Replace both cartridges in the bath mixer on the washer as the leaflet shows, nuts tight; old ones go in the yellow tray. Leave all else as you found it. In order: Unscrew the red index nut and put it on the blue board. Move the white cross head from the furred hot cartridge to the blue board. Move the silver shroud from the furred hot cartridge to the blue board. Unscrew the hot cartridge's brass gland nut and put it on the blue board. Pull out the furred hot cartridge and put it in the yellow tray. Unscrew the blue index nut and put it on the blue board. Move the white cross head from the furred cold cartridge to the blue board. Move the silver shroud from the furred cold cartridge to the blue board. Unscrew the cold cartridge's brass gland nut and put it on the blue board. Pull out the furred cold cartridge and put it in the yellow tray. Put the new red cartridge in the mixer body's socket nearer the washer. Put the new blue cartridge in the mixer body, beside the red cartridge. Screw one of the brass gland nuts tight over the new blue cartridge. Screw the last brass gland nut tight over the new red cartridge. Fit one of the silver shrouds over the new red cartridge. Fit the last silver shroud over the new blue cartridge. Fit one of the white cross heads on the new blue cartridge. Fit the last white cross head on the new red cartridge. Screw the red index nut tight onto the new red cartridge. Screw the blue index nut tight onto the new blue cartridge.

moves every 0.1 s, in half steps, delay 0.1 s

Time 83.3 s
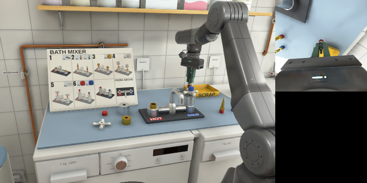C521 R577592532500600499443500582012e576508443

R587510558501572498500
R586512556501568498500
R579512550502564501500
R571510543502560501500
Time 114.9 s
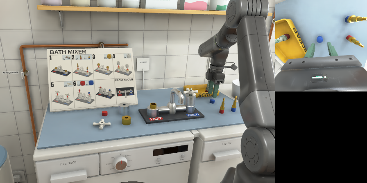C521 R598600514500600500506500400051e585496431

R433436443500530500500
R430442438500530500500
R428448438500532500500
R427452435498534499500
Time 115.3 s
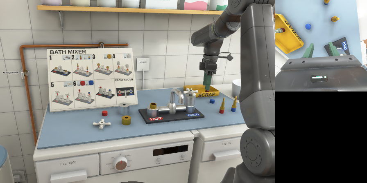C521 R583587502500600501483501401052e580487416

R427460437498532501500
R430470440499530502500
R444486450500526500500
R462506464500524500500
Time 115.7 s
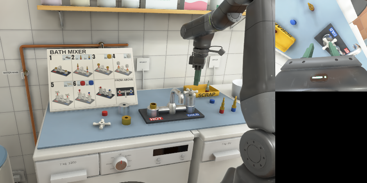C521 R567579488500600500459500409052e577482404

R478514481499516502500
R492506491499506502500
hold
R501498498
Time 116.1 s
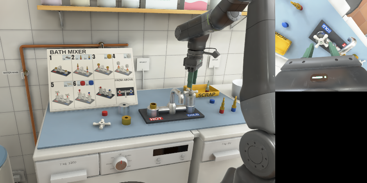C521 R563581485500600500451500413052e576482402

hold
hold
R501520498
R501540498
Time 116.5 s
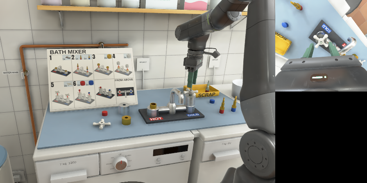C521 R563583485500600500451500413052e576482403

R501542498
R499532498
R499516498
R501504498
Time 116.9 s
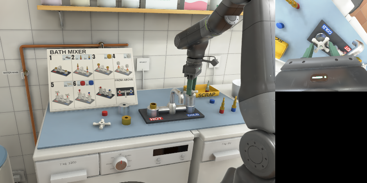C521 R563590485500600500451500413052e574483407

hold
R501498498500500500460
R499498498500500500460
R499498498500500500460
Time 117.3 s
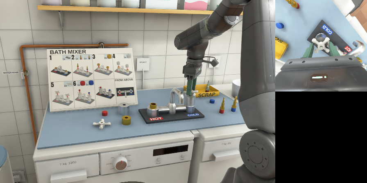C521 R563590485500600500451500413046e574483407

R501498498500500500460
R501498498500500500490
R501500498500500500490
R501498498500500500490
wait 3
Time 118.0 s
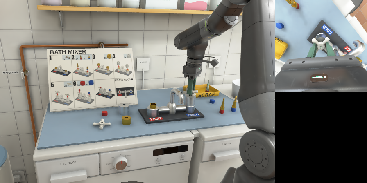C521 R563590485500600500451500413032e574484407

hold
R499482498
R499466498
R501458496
R498458499500504500500
R484466512500522500500
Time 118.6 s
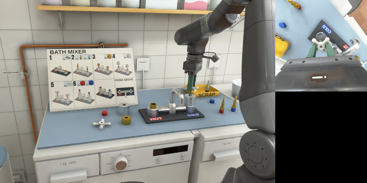C521 R563583485500600500451500413032e576482403

R468478526500540500500
R450500544501554498500
R436520555500564500500
R431536559500568500500
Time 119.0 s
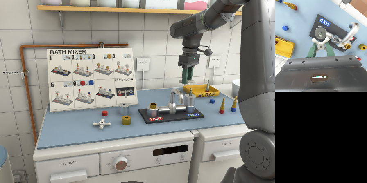C521 R555581493501600500424500434032e570486412

R433544558502572501500
R439552553502574501500
R444560549502572501500
R451570540502570501500
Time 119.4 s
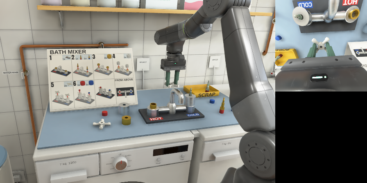C521 R540592506501600499401501484032e560497426

R461576533502566501500
R475574522502558501500
R487568511502550501500
R495552503502530501500
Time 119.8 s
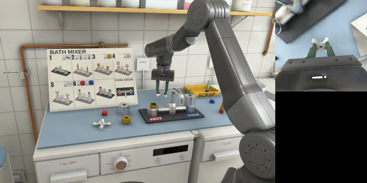C521 R533609513501600499405501531032e554506435

R499536498
R501516496
hold
hold
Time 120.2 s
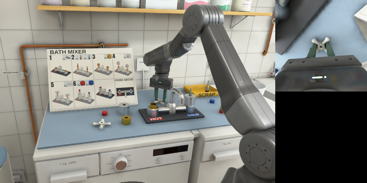C521 R532615513500600500408500539032e553508436

R501500498500500500520
hold
hold
hold
hold
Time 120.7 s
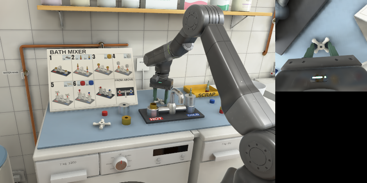C521 R532616513500600500408500539052e553508437

hold
R501482496
R501456498500502500500
R506432493500514500518
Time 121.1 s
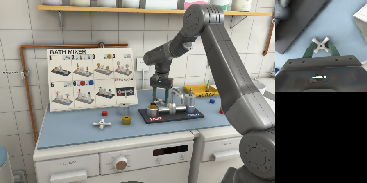C521 R532611513500600500408501540052e554507435

R513414485500534500500
R526410474500550500500
R538418463500560500500
R549428454500566500500
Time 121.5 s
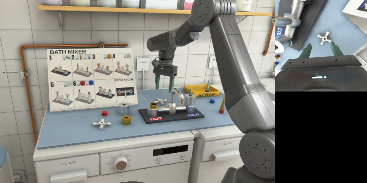C521 R538593508500600500428500569070e560497426

R557438446500570500500
R565450442500572500500
R568460438500574500500
R565470440500572500500
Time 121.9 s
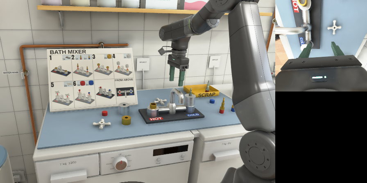C521 R552582496500600500475500597070e570487412

R560482444500566500500
R549494454499560498500
R533506466499554498500
R518510480500538500500
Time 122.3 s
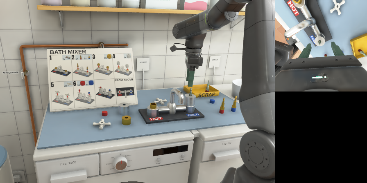C521 R562580486500600500522500597070e575482403

R509506492500516500500
hold
R499498498500500500500
R499498498
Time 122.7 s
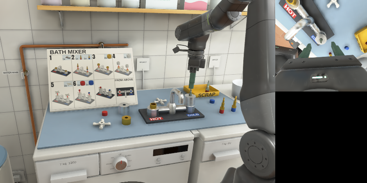C521 R563581485500600500530500596070e576482403

R501512498
R501536498
R499556498
R499564498
R501558498
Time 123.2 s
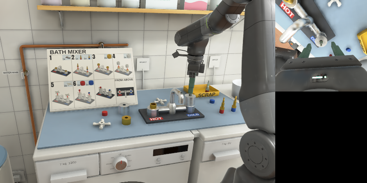C521 R563590485500600500529500596070e574484408

R501548498
R501530498
R499512498
hold
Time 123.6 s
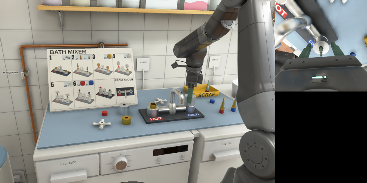C521 R563600485500600500529500596070e573486411

hold
R501498498500500500460
R501498498500500500460
R501498498500500500460
hold
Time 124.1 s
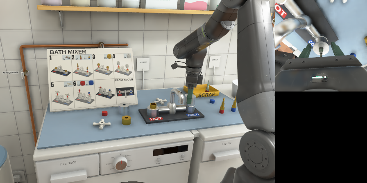C521 R563600485500600500529500596066e573486411

R501498498500500500460
R501498498500500500490
R501498496500500500490
R501498496500500500490
hold
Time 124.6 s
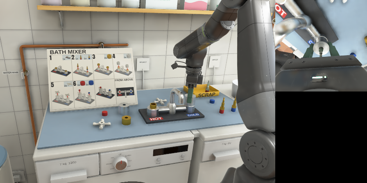C521 R563600485500600500529500596050e573486411

hold
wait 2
R499480498
R499460498
R501448498
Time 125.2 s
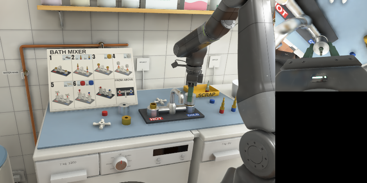C521 R563596485500600500529500596050e573485409

R501446498
R501446498
R499446498
R499446498
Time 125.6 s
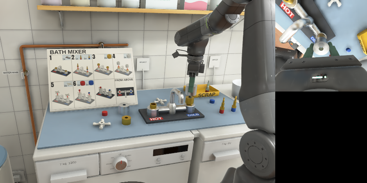C521 R563584485500600500529500596050e575482404

R500448500500502500500
R499460512500512500500
R496474528500522500500
R493500552500528500500
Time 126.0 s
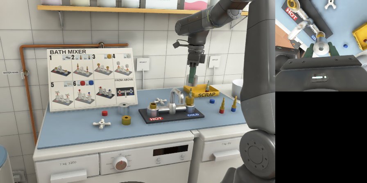C521 R563575488500600499538501593050e576482404

R492524571501532498500
R491544576501536498500
R492552573502538501500
R493558567502540501500
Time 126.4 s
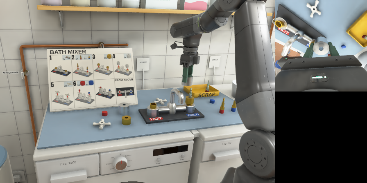C521 R561584505500600499561501579050e571490420

R493564560502540501500
R492572550502536501500
R495574540502534501500
R497570526502530501500
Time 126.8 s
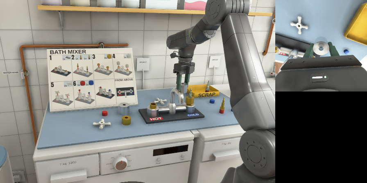C521 R559600517500600499581500558050e568501434

R499560512502524501500
R499544502502514499500
R501530498
R501516498500500500500
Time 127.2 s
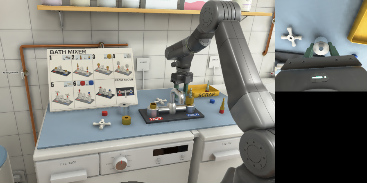C521 R559611519501600500588500548050e567505439

hold
hold
R501500498500500500520
hold
hold
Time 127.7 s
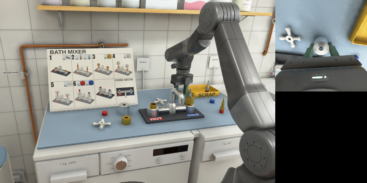C521 R559611519500600500588500548050e567506439

hold
hold
hold
R501492496
R501468496
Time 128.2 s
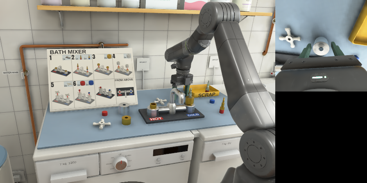C521 R559611519500600500588500548070e567506439

R501440496500500500488
R501416490
R502406478500498500500
R504408456
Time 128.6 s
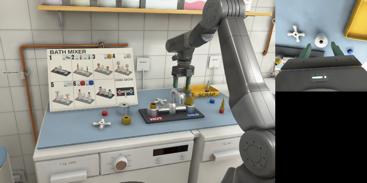C521 R559595517500600500587500549058e569499432

R508422436500496500500
R509440417
R510460407500496500500
R510478407
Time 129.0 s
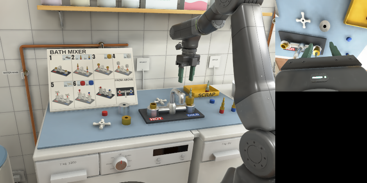C521 R561581500500600500586500551058e573487415

R511490418498498499500
R508500436498498499500
R504506456500498500500
R503504476500498500500
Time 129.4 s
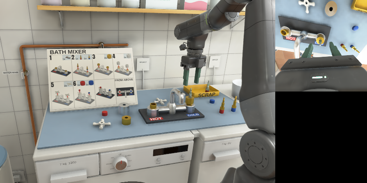C521 R563581486500600500585500553058e576482403

hold
hold
hold
R501524498
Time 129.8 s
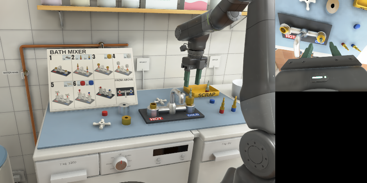C521 R563581485500600500585500553058e576482403

R501550498
R498562499
R498562499
R501554498
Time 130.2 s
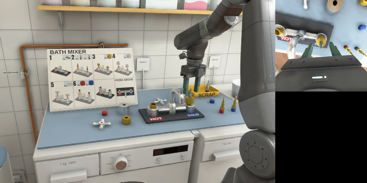C521 R563594485500600500585500553058e574484409

R501540496
R501520496
hold
hold
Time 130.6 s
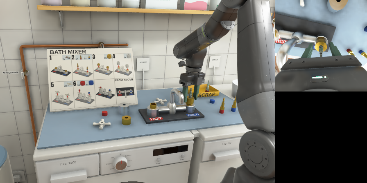C521 R563600485500600500585500553058e573486411

R501498498500500500460
R499498498500500500460
R499498498500500500460
R501498498500500500460
R501498498500500500490
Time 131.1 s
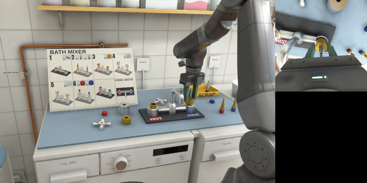C521 R563600485500600500585500553038e573486411

R501498498500500500490
R501498498500500500490
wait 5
R501498498500454500500
R501498498500408500500
R501500498500392500500
